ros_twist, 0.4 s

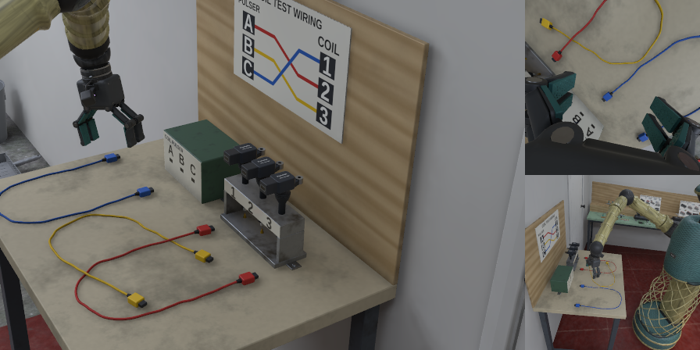R 825 -96 157, 0 -21 -98, -17 96 -21, 112. Camera -254 -1248 961, 71 50 -49, 58 -81 2

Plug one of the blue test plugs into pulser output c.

twist: {linear: {x: 0.079, y: 0.002, z: -0.074}, angular: {x: 0.32, y: -0.09, z: -0.87}}
gripper: {position: 0.112}
